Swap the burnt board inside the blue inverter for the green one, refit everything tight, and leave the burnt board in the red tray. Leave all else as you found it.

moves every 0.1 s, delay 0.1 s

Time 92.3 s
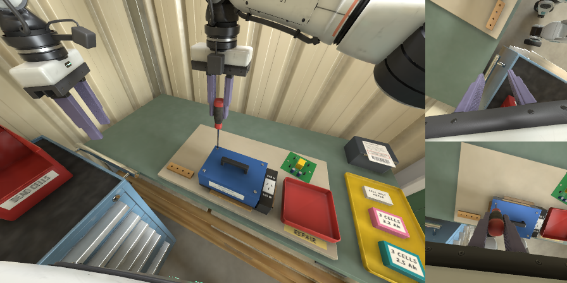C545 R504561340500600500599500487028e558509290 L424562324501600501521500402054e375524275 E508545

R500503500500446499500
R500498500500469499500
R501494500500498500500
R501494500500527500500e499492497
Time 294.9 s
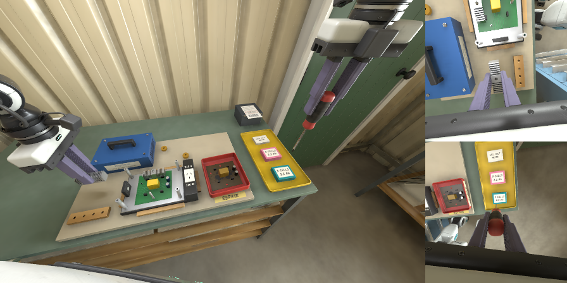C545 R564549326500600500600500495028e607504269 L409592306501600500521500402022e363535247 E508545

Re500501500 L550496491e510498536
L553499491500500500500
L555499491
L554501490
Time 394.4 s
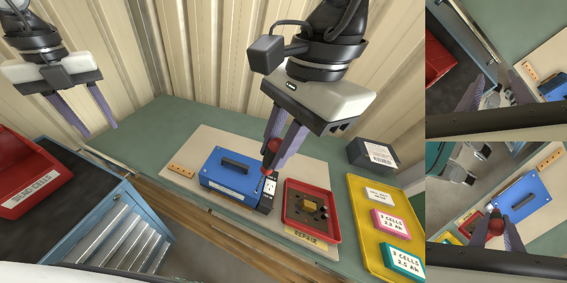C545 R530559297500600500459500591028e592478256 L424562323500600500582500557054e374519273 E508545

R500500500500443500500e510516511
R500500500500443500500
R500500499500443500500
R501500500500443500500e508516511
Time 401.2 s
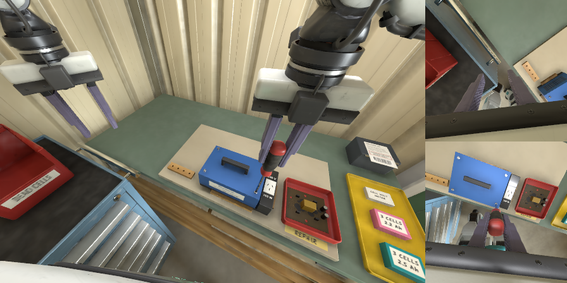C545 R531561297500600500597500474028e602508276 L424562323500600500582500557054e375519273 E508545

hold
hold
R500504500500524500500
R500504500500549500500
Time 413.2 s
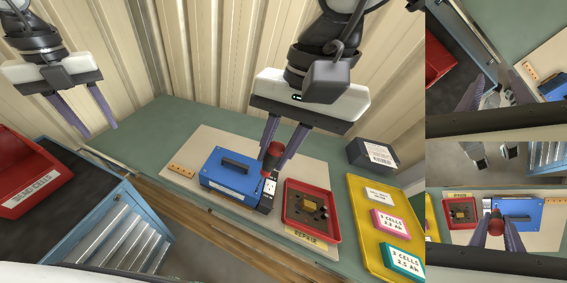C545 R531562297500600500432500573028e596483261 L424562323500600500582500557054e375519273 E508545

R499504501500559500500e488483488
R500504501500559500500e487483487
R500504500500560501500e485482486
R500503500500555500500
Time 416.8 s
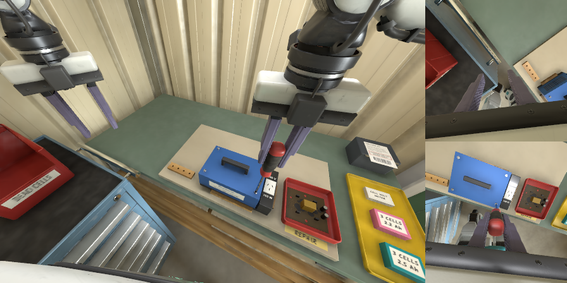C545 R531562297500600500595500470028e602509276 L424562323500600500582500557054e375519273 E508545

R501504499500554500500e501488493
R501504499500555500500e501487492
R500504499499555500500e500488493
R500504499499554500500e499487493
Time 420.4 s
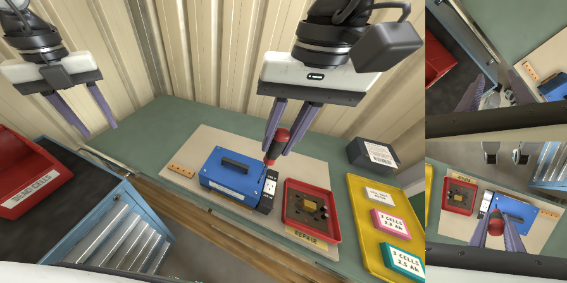C545 R533557302500600500402500519028e597485262 L424562323500600500582500557054e375519273 E508545

R504500507500464500500
R503500506500463500500
R504500506500463500500
R504499507500463500500e502508506
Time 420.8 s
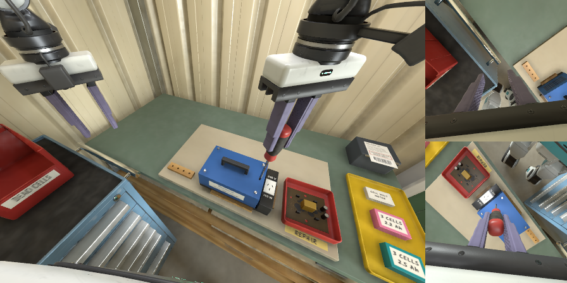C545 R534556304500600500407500464028e599491266 L424562323500600500582500557054e375519273 E508545

R503499507500463500500e501507505
R503500507500463500500
R504500507500464500500
R504500507500464500500
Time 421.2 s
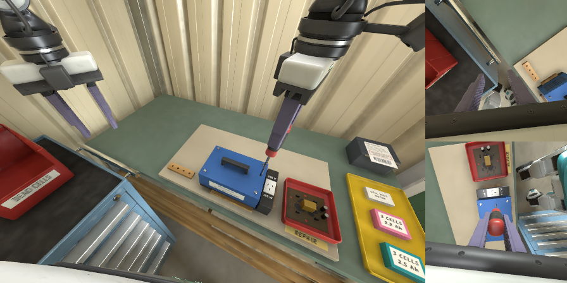C545 R536556308500600499447499415028e601497270 L424562323500600500582500557054e375519273 E508545

R503499507500463500500
R503499507500463500500e501507504
R503500507500465500500
R504499506500466500500
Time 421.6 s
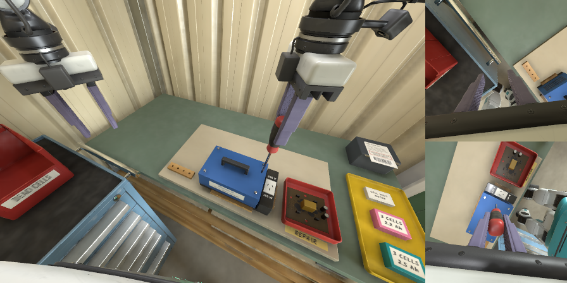C545 R538556311500600500493500400028e601500271 L424562323500600500582500557054e375519273 E508545

R503499506500467500500
R503499506500469500500
R502500506501470500500
R502500506500470500500
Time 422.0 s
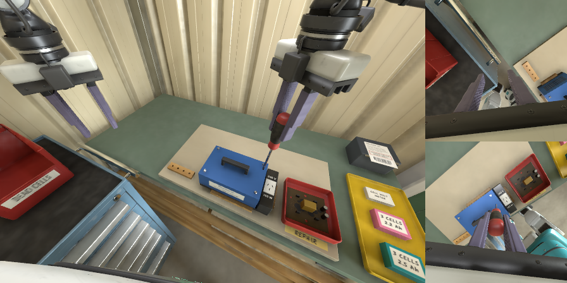C545 R539556314500600500547500412028e601504274 L424562323500600500582500557054e375519273 E508545

R503499506500469499500e498503503
R503499507500465499500e498503503
R504499508500457500500e499502502
R504499509500451500500e499499500
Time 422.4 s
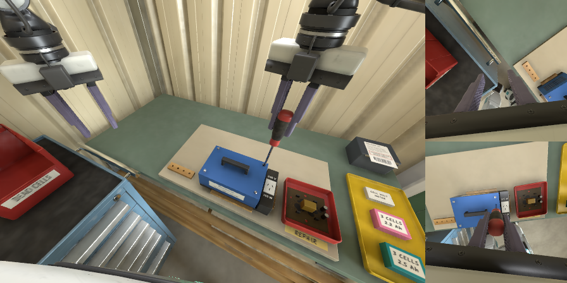C545 R540556316500600500581499442028e600506275 L424562323500600500582500557054e375519273 E508545

R504498509500453500500e498500501
R503497508500458500500e498501502
R503498508500461500500e498496500
R503498506501465500500e498495499
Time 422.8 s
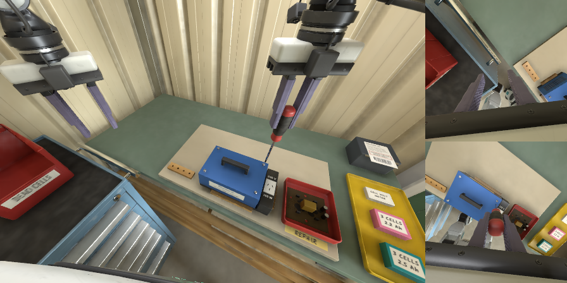C545 R542555320500600499600500507028e600506276 L424562323500600500582500557054e375519273 E508545

R501499503501479500500
hold
hold
R500499500
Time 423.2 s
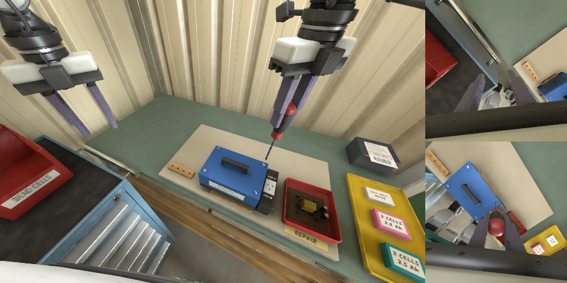C545 R542554322500600500595500532028e599505276 L424562323500600500582500557054e375519273 E508545

R500500500
R500505500
R500510500499499500500
R500511500
R500511500500500500500
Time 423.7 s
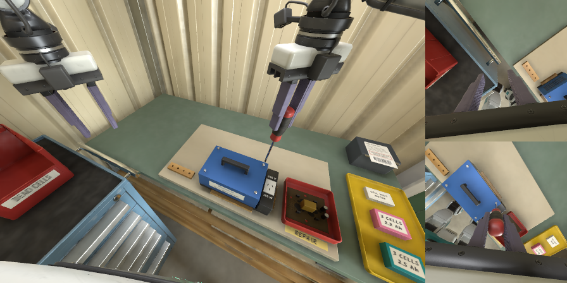C545 R542557322500600499594500533028e600506276 L424562323500600500582500557054e375519273 E508545

R500511500
R500509500500504500500
R501505500500525500500
R501504500500547500500
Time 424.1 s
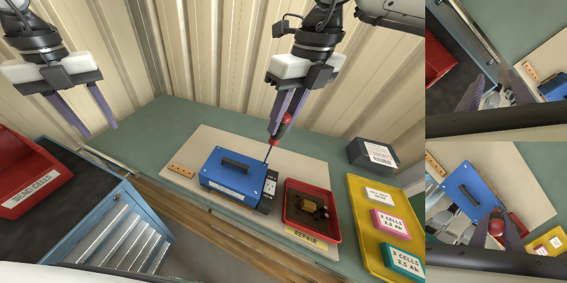C545 R542561322500600500597500526028e600508277 L424562323500600500582500557054e375519273 E508545

R501504500500556500500e500491496
R501504500500558500500e500490495
R501504499500558500500e499491496
R501504499499558500500e499491496
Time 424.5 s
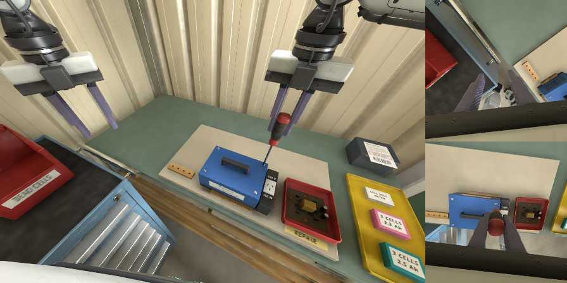C545 R543561322500600500583500445028e601505275 L424562323500600500582500557054e375519273 E508545

R500504499499558500500e499492496
R500504499499559500500e498491496
R500504499500559500500e498490495
R500504499500558500500e498490495
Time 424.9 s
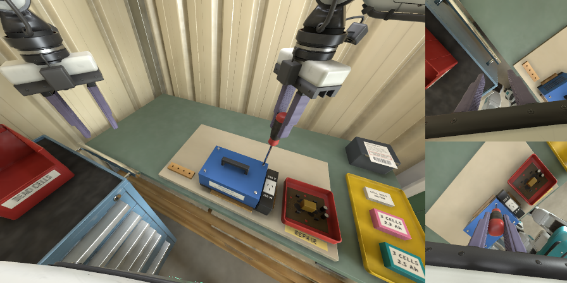C545 R543561322500600500510500400028e600500273 L424562323500600500582500557054e375519273 E508545

R500504499500558500500e497490495
R499504499499558500500e496489495
R499504500500558500500e495489495
R499504499500559501500e495488494
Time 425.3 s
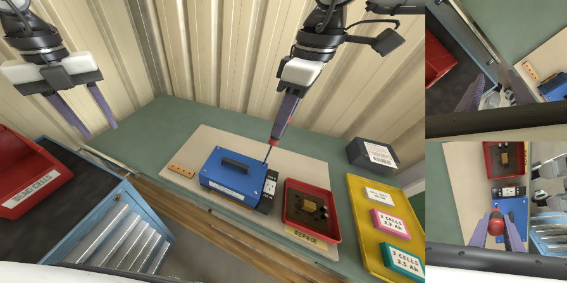C545 R543561321500600501422500437028e598494270 L424562323500600500582500557054e375519273 E508545

R499504500500559501500
R499504500500558500500
R499504500500558500500
R499504500500559501500e491486493
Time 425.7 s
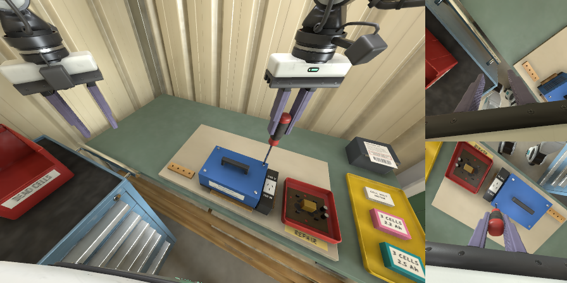C545 R543561321500600501402500521028e595489267 L424562323500600500582500557054e375519273 E508545

R499504501500558501500e488485493
R499504501500558500500e488486494
R499504501500558500500e490490496
R499504501500559500500e495495498
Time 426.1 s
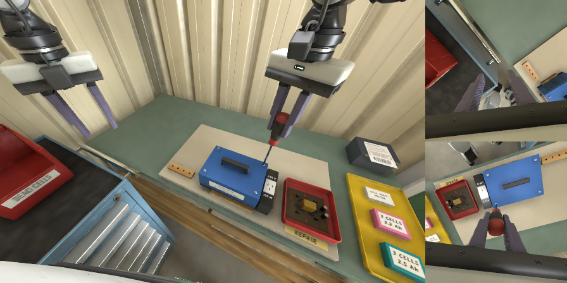C545 R542561321500600500454500589028e590482264 L424562323500600500582500557054e375519273 E508545

R500504501500559500500e499500501
R500504501500558501500e496497499
R501504501500558501500
R500503501500554500500
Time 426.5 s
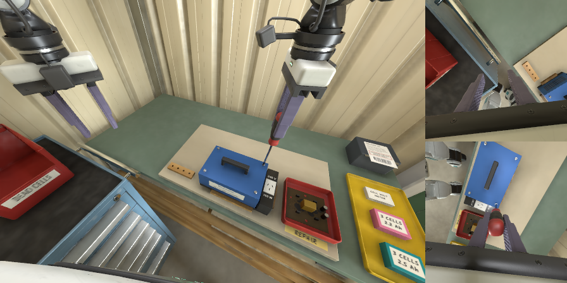C545 R542561322500600500529500596028e589481264 L424562323500600500582500557054e375519273 E508545

R500499500500530500500
R500494500500501500500
R500493500500473500500
R499497499500453500500
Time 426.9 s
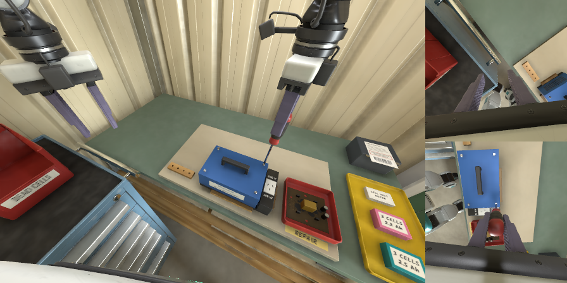C545 R542559322500600500554500584028e586478262 L424562323500600500582500557054e375519273 E508545

R500500500500445500500
R500500500500443500500
R500500499500443500500
R500500499500443500500e509512506
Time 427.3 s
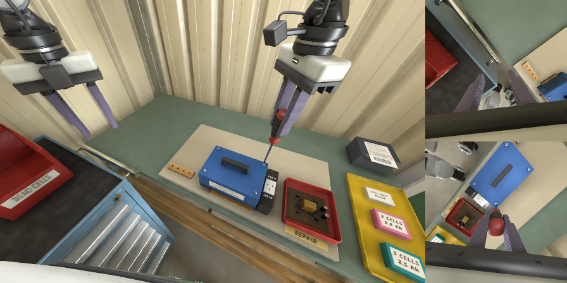C545 R542559321500600500473500596028e592484265 L424562323500600500582500557054e375519273 E508545

R500500500500443500500
R500499500500443500500
R501500499500443500500
R501500499500443500500e507511505
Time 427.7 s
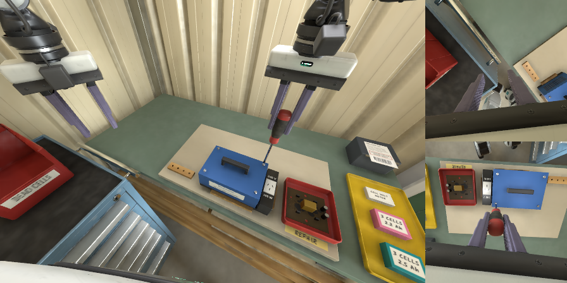C545 R542559321500600500409500541028e596490268 L424562323500600500582500557054e375519273 E508545

R501500500500443500500
R500500500500443500500e503508504
R501500500500443500500
R501500501500443500500e503509504
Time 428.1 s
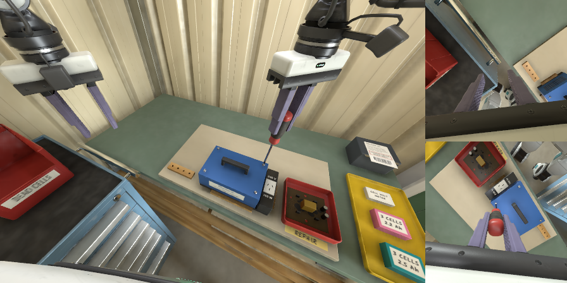C545 R543559321500600500410500456028e598495270 L424562323500600500582500557054e375519273 E508545

R501500500499443500500
R500500500500443500500
R500500501500443500500
R500500501500443500500e501508505
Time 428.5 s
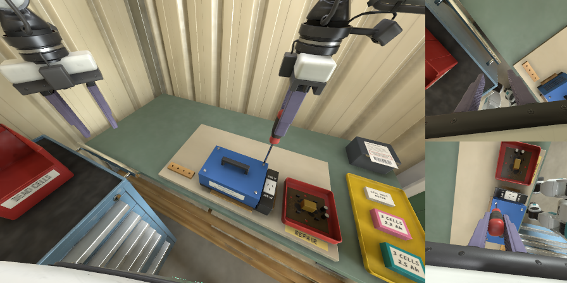C545 R543559321500600500476500403028e600500272 L424562323500600500582500557054e375519273 E508545

R500500501499443500500
R500500500500443500500
R500500500500443500500
R500501500500446500500e499507504
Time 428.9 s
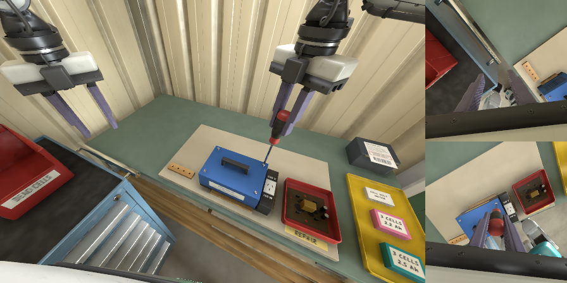C545 R543559321499600500559500420028e600504275 L424562323500600500582500557054e375519273 E508545

R499505500500467500500
R499509500500493499500
R500506500500523499500
R501504499500547500500
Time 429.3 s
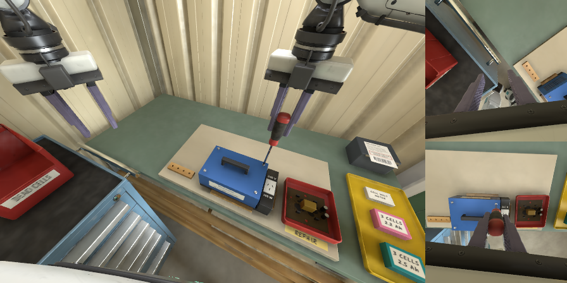C545 R543561322500600500583500444028e601507276 L424562323500600500582500557054e375519273 E508545

R501504499500557500500
R501504499499559500500e500490495
R500504500499559500500e499489495
R500504499500559500500e499490495
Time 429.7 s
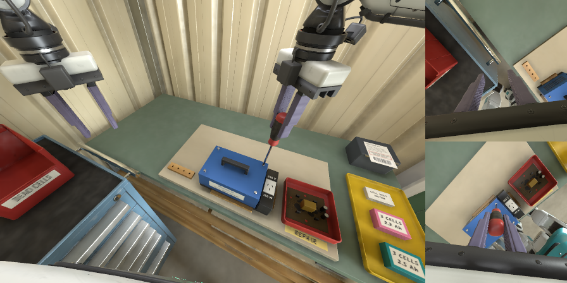C545 R543561322500600500501500400028e600502274 L424562323500600500582500557054e375519273 E508545

R500504499500559500500e499490494
R500504499500559500500e498490495
R499504500500559500500
R499504500500559500500
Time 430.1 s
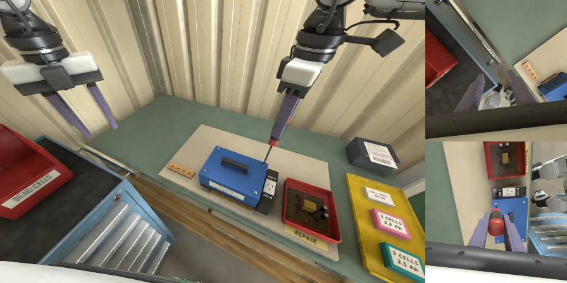C545 R543561321500600501431500428028e600499272 L424562323500600500582500557054e375519273 E508545

R499504500500559501500
R499504500500559501500
R499504500500559500500
R499504500500559500500
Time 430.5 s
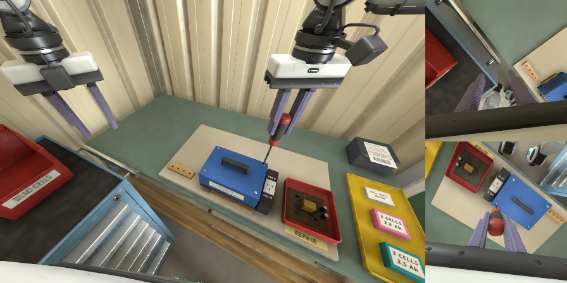C545 R542561321500600501400500508028e598495270 L424562323500600500582500557054e375519273 E508545

R499504501500560500500
R500504501500560500500e492487494
R500504501500559501500e491486493
R500504501500559500500e491486493
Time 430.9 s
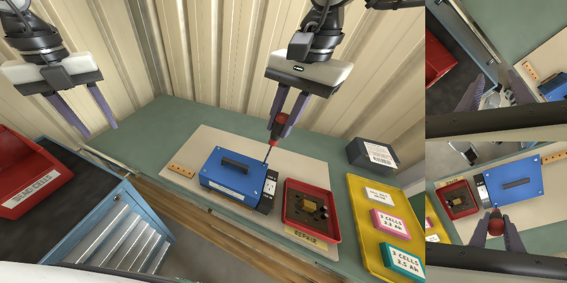C545 R542561321500600500454500589028e594488267 L424562323500600500582500557054e375519273 E508545

R499504501500559500500e489486494
R500504501500559500500e488486493
R500504500500559500500
R500504500500555500500
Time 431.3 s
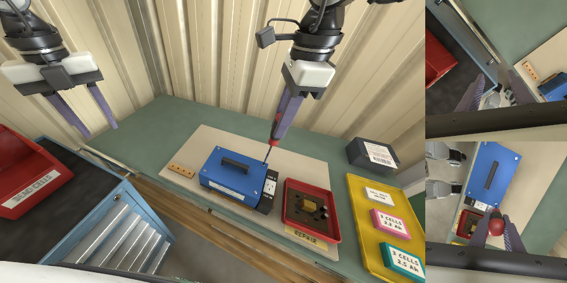C545 R542561322500600500529500596028e590483265 L424562323500600500582500557054e375519273 E508545

R500504500500535500500
hold
hold
hold
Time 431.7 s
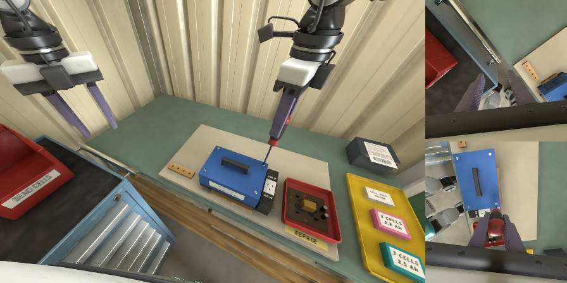C545 R542561322501600500565499576028e587479263 L424562323500600500582500557054e375519273 E508545

R501498500499497500500
R501494500499490500500
R500494500500471500500
R499497500500452501500
